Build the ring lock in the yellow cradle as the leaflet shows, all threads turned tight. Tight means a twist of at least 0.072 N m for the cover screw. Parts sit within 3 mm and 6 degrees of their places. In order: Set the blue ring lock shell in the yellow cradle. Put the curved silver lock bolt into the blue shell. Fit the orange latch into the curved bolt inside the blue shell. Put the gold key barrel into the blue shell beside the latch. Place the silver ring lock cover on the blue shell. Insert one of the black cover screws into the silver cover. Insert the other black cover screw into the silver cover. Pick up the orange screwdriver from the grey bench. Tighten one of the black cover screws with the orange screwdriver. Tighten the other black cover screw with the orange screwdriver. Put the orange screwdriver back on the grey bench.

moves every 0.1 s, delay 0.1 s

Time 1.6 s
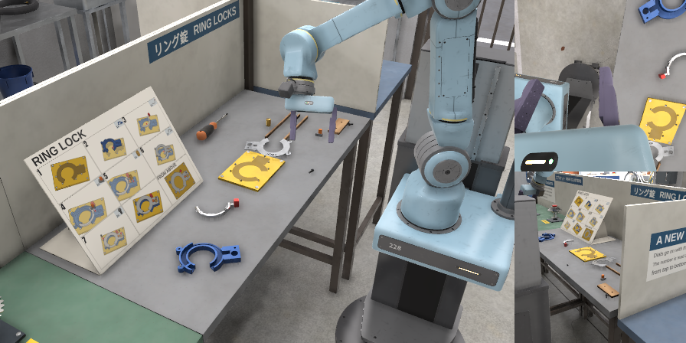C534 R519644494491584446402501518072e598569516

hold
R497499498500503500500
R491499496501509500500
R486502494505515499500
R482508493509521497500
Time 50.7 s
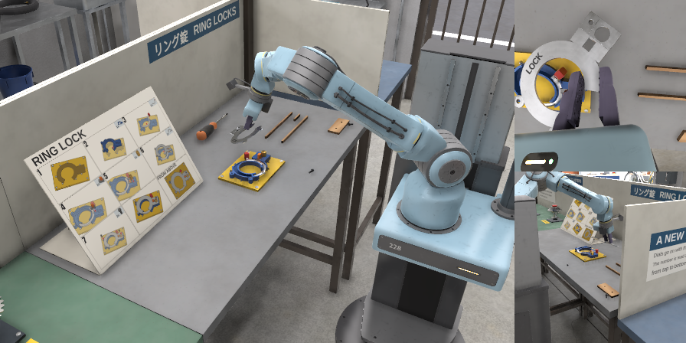C534 R492688593470595512528497596019e527614512

R498502484505528510500
R500503483508526512500
R502504484510525513500
R505506482513524512500
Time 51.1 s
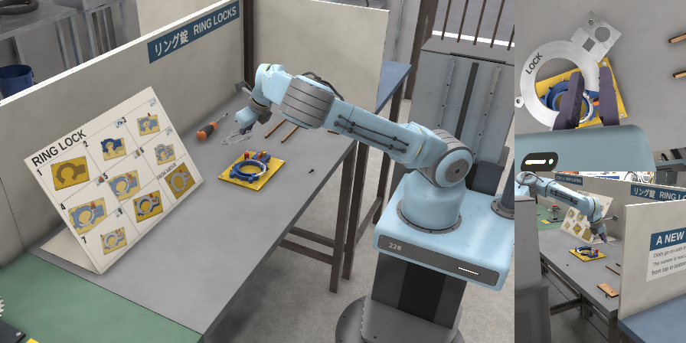C534 R491688586466589531565498576019e525623492

R509509480514523511500
R515512474514523509500e510561437
R521514471512522506500e517560440
R523515472509516504500
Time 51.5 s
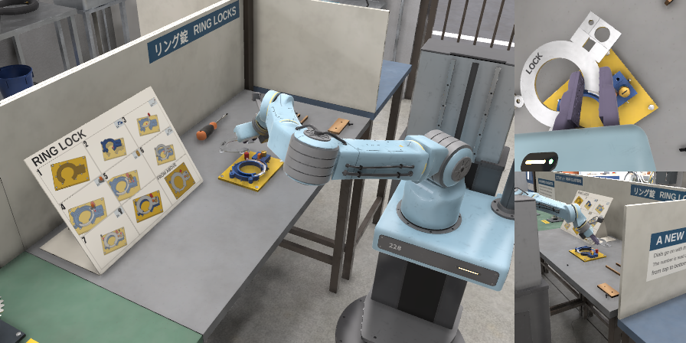C534 R495691576467574559588500548019e527644467

R522514477504510502500
R516511483501505500500
R510507490
R506505495
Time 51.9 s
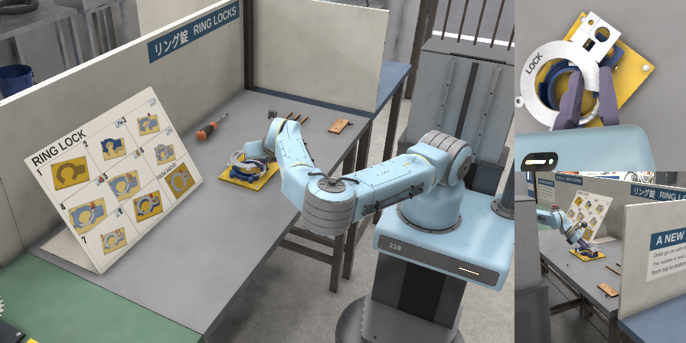C534 R504697566475567570594500533019e534658451

R503503497500500500500
hold
hold
R500500500
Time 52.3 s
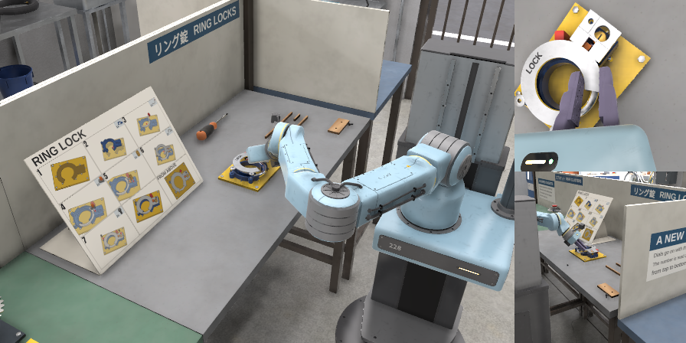C534 R505698564476567570595500533019e535659449

hold
hold
R499500499499500500500
R498500498
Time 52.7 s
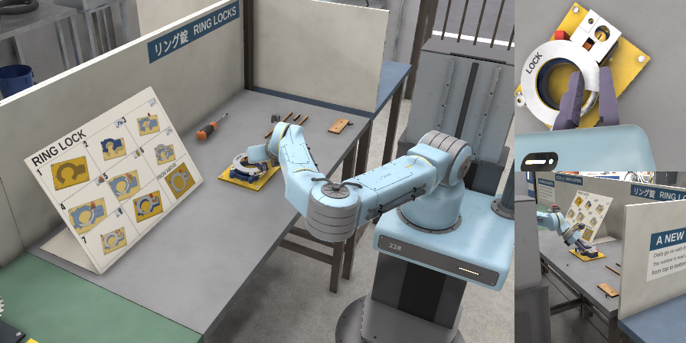C534 R505698564476567570595500533019e535659449

R498500498498499499500
R499500498
R500501499
hold
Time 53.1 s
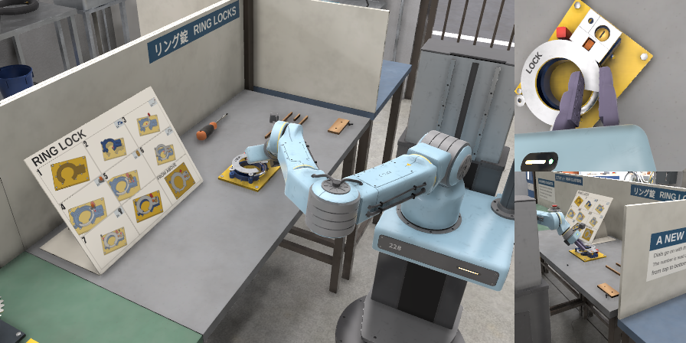C534 R505698563476569568594500533019e535657450

hold
hold
R500501500
R500502500
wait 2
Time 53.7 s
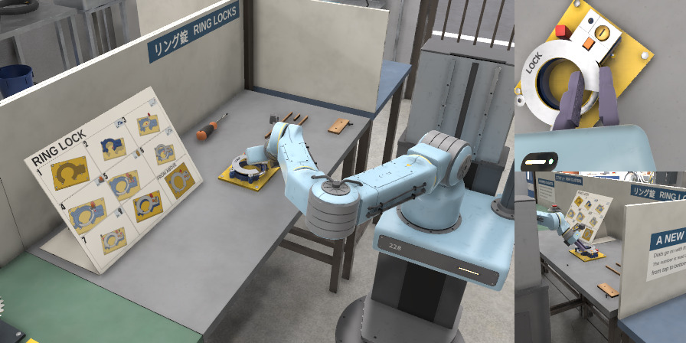C534 R505699563476569568594500533019e535658449

hold
R500502500
R500504500
R500505500
R500505500
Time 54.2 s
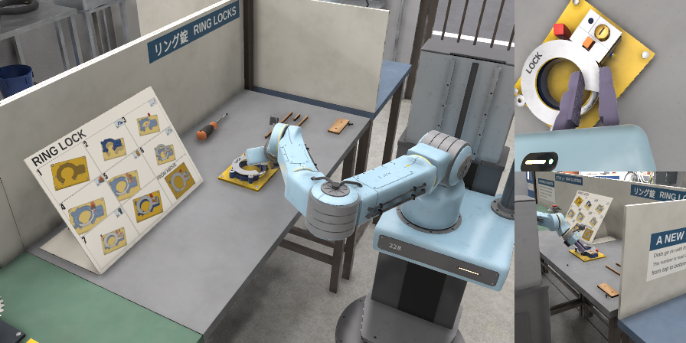C534 R505700563476569568594500533019e535659449

R500504500
R500503500
hold
hold
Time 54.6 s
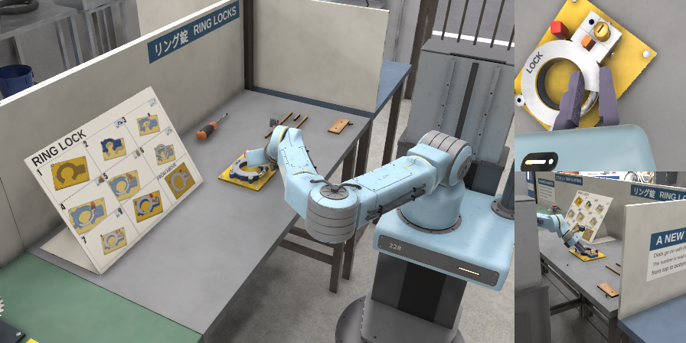C534 R505701563476568569594500533019e535660449

R500502500499500500510
R500502500499500500506
hold
hold
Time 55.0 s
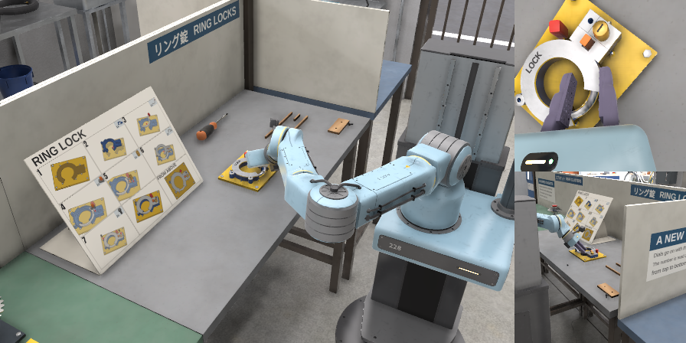C534 R505702563476569568594500533026e535660450

R501496500
R502488501
R505479500498503499500
R509471500494507498500e503463505
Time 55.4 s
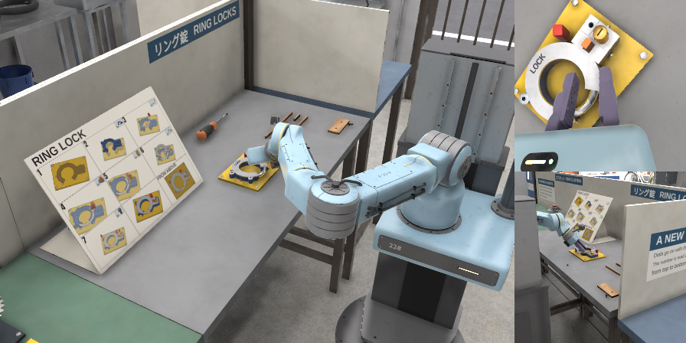C534 R506698564476569568594500533025e535658450

R514471499489512497500e500467510
R520476499484519496500e494477516
R523483498480523497497e488487520
R523489497479524498500e483496525
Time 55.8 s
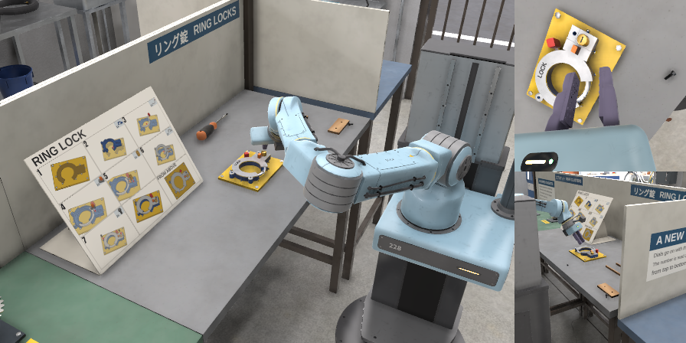C534 R512687563493582557599500512025e535645454

R522494497479524500500e481500528
R521497497479524502500e480501531
R521500496478524504500e481500532
R520502496479523506500e482501533
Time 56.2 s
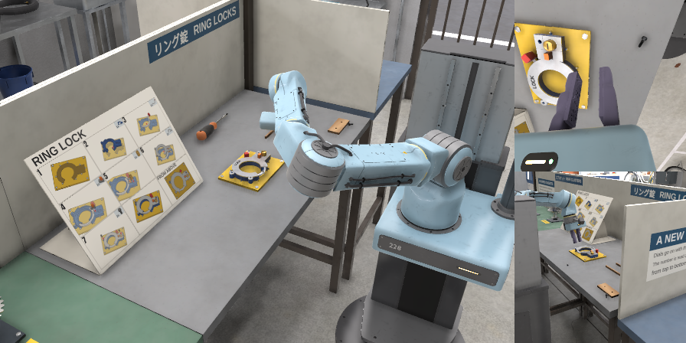C534 R522685562507596528597500476022e528644465

R520505496480523508500e483503534
R520508496481524510500e484504535
R520511497482524511500e485505536
R520515498483523512500e487502536
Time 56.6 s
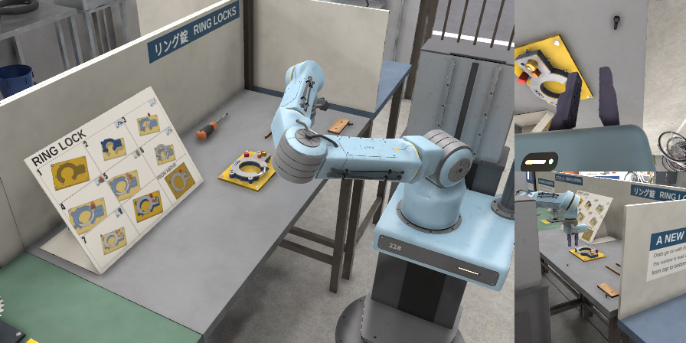C534 R531687560499600498583500444022e521645479

R520520499486520512500e490498533
R519524499490516511500
R515523499494511507500
R510519499497505503500
